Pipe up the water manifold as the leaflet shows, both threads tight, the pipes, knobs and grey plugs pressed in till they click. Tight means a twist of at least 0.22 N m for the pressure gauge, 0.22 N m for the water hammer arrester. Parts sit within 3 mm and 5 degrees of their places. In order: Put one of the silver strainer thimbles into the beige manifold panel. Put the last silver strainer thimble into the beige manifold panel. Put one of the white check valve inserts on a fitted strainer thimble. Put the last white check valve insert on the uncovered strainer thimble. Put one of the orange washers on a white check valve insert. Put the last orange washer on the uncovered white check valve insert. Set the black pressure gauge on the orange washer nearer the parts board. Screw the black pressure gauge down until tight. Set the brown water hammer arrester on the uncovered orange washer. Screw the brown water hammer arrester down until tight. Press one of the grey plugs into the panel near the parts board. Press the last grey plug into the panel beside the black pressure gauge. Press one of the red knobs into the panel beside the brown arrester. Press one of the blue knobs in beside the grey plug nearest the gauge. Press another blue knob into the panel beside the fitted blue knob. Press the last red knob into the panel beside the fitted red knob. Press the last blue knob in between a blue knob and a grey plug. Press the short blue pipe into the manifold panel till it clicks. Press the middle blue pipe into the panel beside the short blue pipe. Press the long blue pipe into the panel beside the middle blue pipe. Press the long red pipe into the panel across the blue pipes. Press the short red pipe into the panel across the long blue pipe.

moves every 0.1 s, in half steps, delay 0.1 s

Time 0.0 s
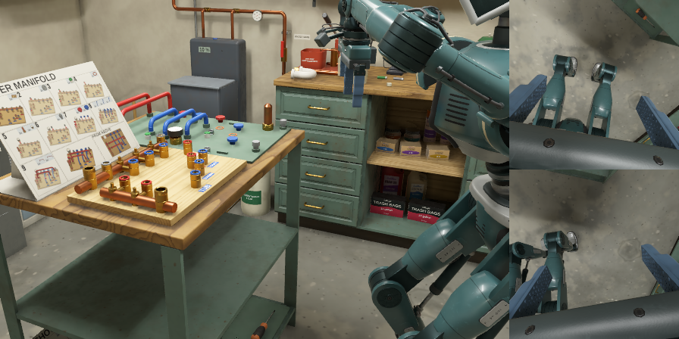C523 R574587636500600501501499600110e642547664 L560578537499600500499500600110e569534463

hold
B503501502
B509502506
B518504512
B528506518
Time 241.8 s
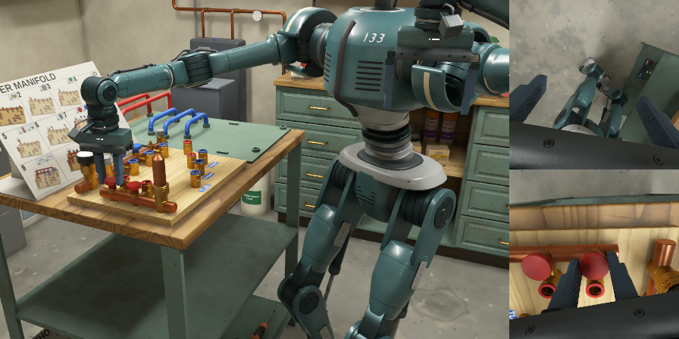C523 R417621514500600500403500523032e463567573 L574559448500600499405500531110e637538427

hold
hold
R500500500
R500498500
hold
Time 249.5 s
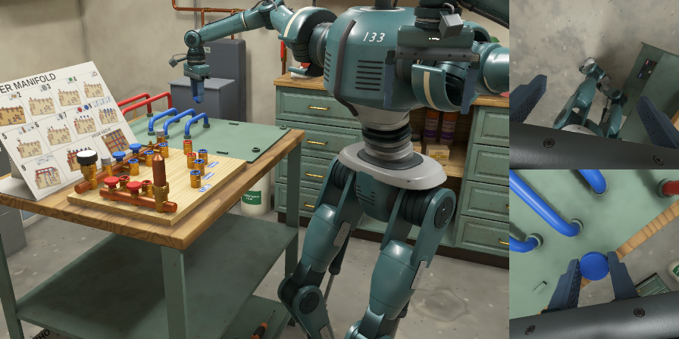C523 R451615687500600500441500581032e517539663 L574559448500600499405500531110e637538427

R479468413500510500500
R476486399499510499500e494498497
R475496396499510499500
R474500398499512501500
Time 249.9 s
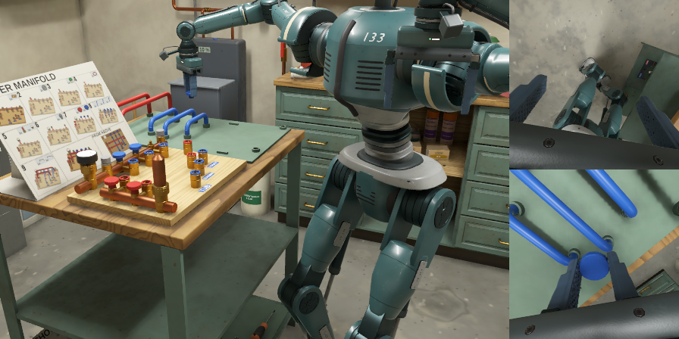C523 R446608668501600500447500585032e518536662 L574559448500600499405500531110e637538427

R476502399499512501500
R477500398499512499500
R477500398499512499500
R476500399500510500500
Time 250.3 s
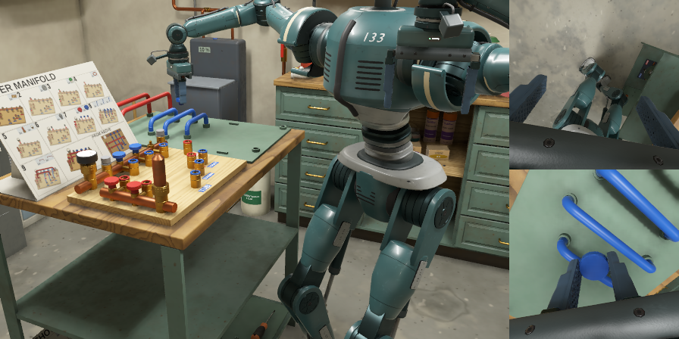C523 R440608646501600500455500589032e512537661 L574559448500600499405500531110e637538427

R476500399500510500500
R476502399500512500500
R476502399499512501500
R476500399497512500500
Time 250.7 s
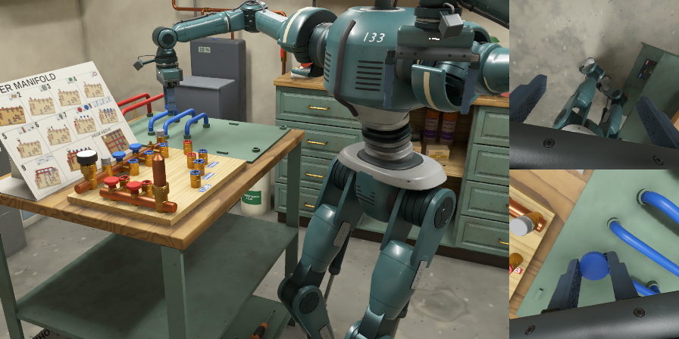C523 R435608624500600500463500593032e502541657 L574559448500600499405500531110e637538427

R476500399499510499500
R475502396500508500500
R477504401500506500500
R479512413500504500500
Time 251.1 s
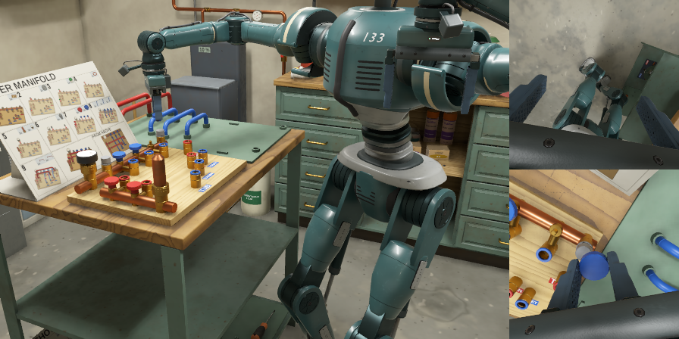C523 R429608601501600500469500595032e489550649 L574559448500600499405500531110e637538427

R482522424
R489526455
R497524486
R500516500
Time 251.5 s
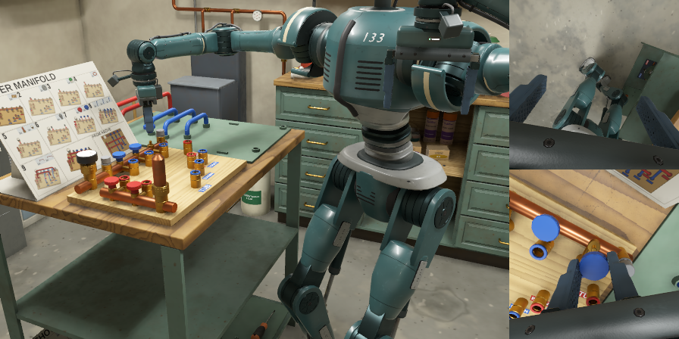C523 R426613588501600500470500595032e480557640 L574559448500600499405500531110e637538427

hold
hold
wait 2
R500506500
R500510500
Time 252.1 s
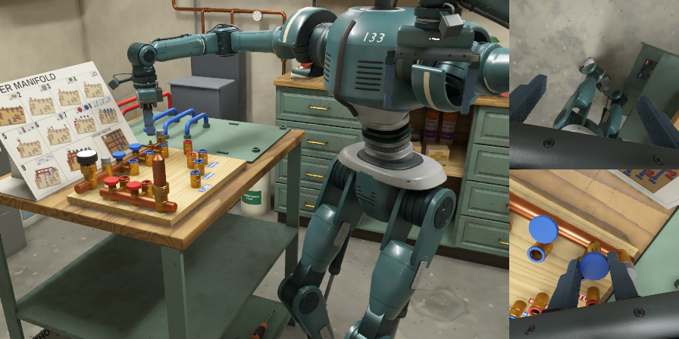C523 R426614589500600500470500595032e480558640 L574559448500600499405500531110e637538427

R500512500
R499512499
R499512499
R500512500
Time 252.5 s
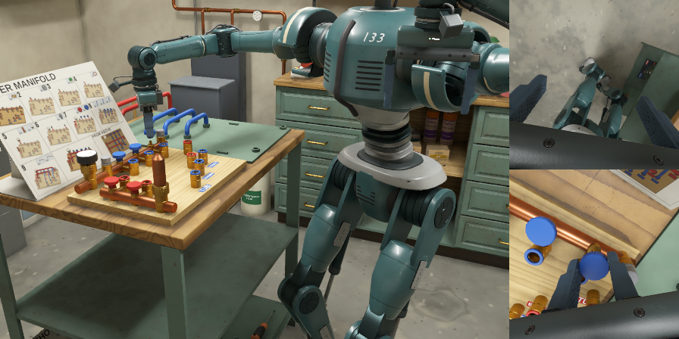C523 R426616588500600500470500595032e480558640 L574559448500600499405500531110e637538427

R500510500
R500510500
R500510500
R500512500
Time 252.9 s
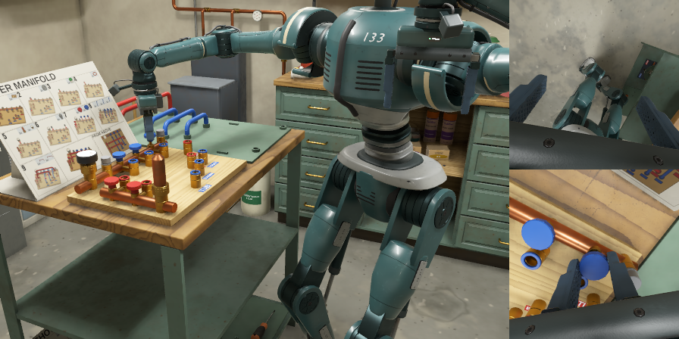C523 R426619588500600500470500595032e479559640 L574559448500600499405500531110e637538427

R500512500
R500512500
R500510500
R500514500
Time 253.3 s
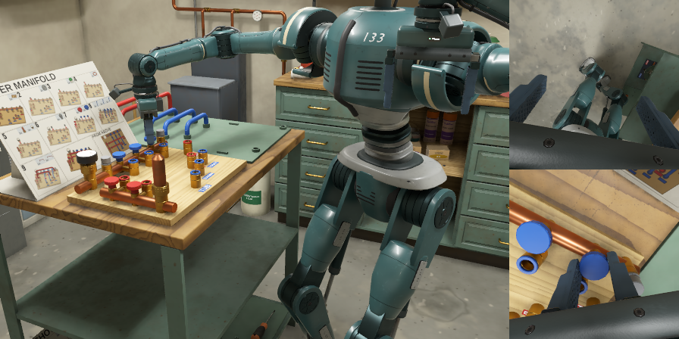C523 R425621588500600500470500595032e479559639 L574559448500600499405500531110e637538427

R500518500
R500522500
R500524500
R497502500500500500500
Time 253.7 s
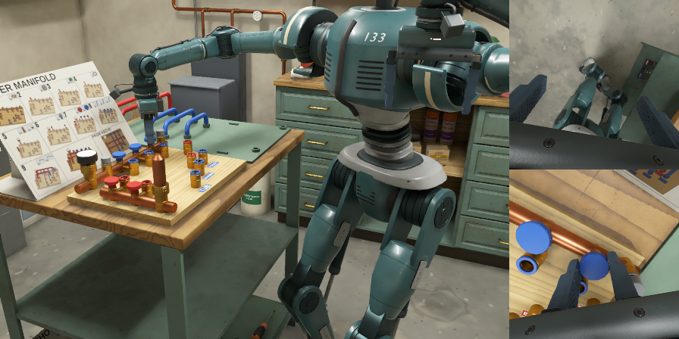C523 R426621588500600500470500595032e479559639 L575559448500600499405500531110e637538427

R500502500
hold
hold
hold
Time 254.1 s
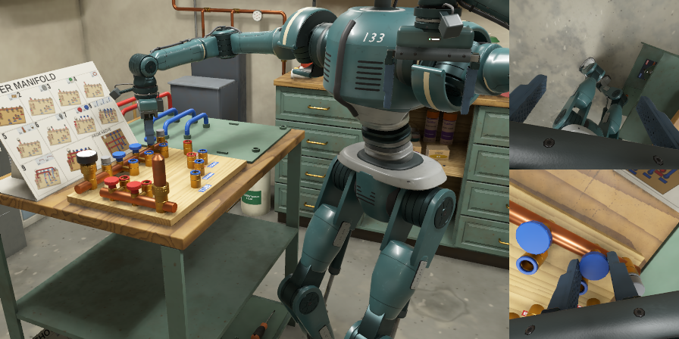C523 R426621588500600500470500595032e480559640 L574559448500600499405500531110e637538427

hold
R500500500
R500498500
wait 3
R500496500501500499511
hold
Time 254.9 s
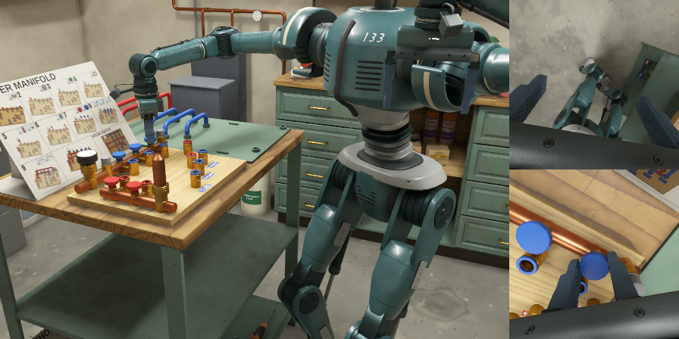C523 R426621588500600500470500595032e480559640 L574559448500600499405500531110e637538427

hold
hold
R500496500
R500484500
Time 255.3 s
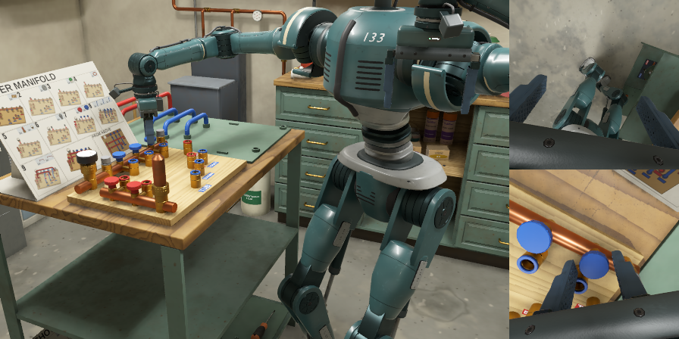C523 R426621589500600500470500595043e479559639 L574559448500600499405500531110e637538427

R506468511500496500500
R514454532500488500500
R522456556500478500500
R532470572500470500500
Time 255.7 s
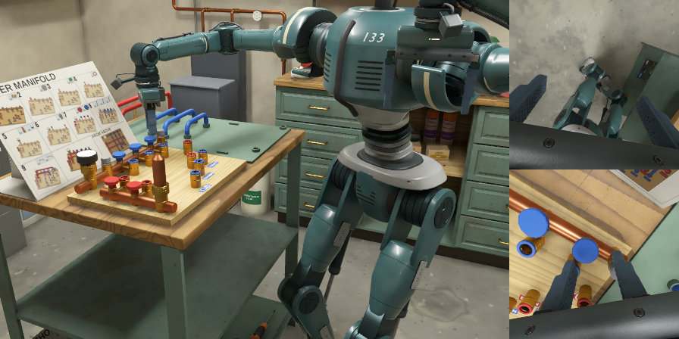C523 R428613593500600500464500593043e481557642 L574559448500600499405500531110e637538427

R535484580500466500497
R535490583500464500500
R536494585500464500500
R536498585500464500500
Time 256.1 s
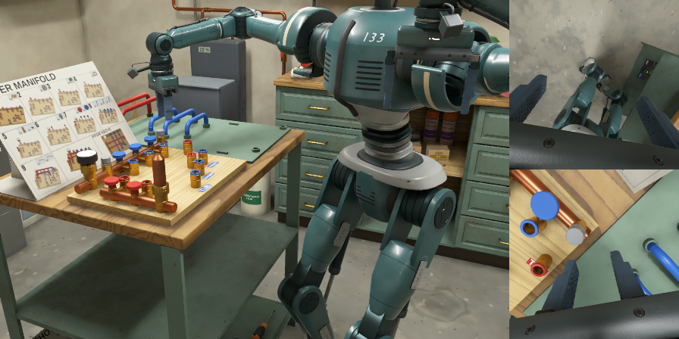C523 R435609611500600500442500581040e494546652 L574559448500600499405500531110e637538427

R536500585500464500500
R536504582501464499500e556468521
R535508583501464499500e556474519
R535510583500464500500e552478515
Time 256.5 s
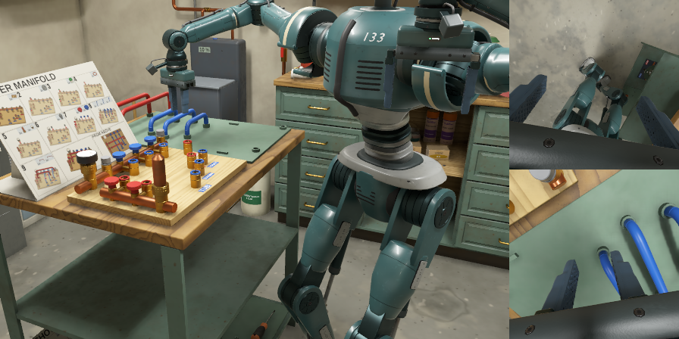C523 R444610629500600500422500562040e507536659 L574559448500600499405500531110e637538427

R534516582500466500500
R532522572500472500500
R525522558500480500500
R516516539500490500500
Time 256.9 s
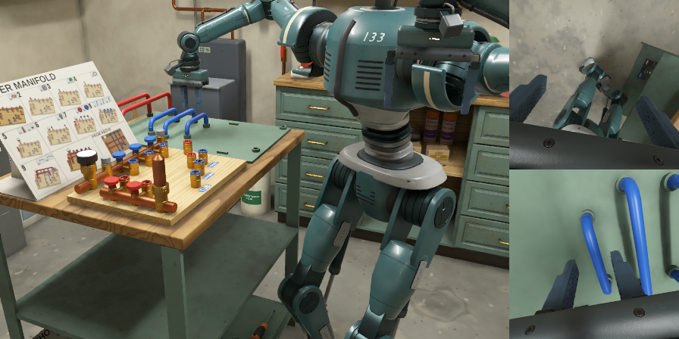C523 R451614646500600500410500543040e518532661 L574559448500600499405500531110e638538427

R510508522
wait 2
R500500500
hold
R500504500
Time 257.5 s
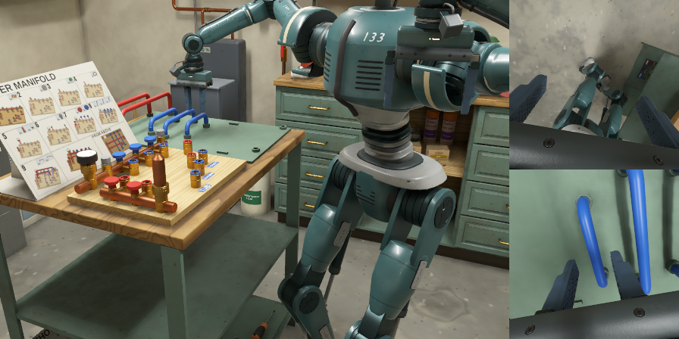C523 R453615650500600500409500540040e520531662 L574559448500600499405500531110e638538427

R500508500
R500518500
R500528500
R500536500501498501500
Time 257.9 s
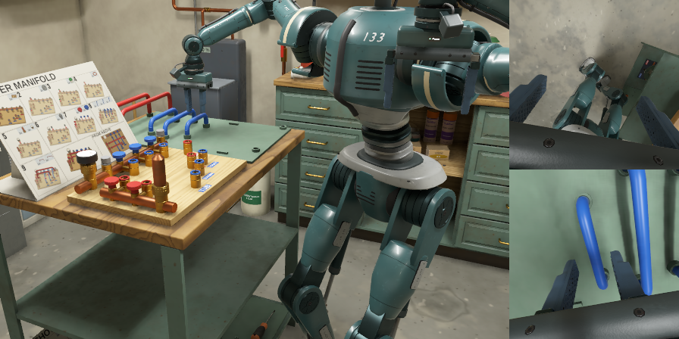C523 R453617650500600500409500540040e519532662 L574559448500600499405500531110e638538427

R500538500
R500532500
R500520500
R500510500
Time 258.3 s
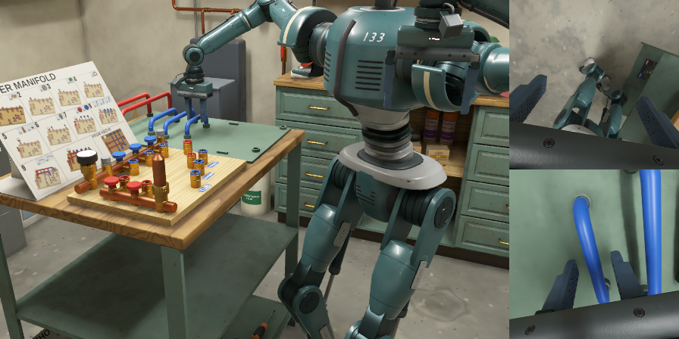C523 R453625650500600501408500539040e517533661 L574559448500600499405500531110e638538427

hold
hold
R500500500500500500467
hold
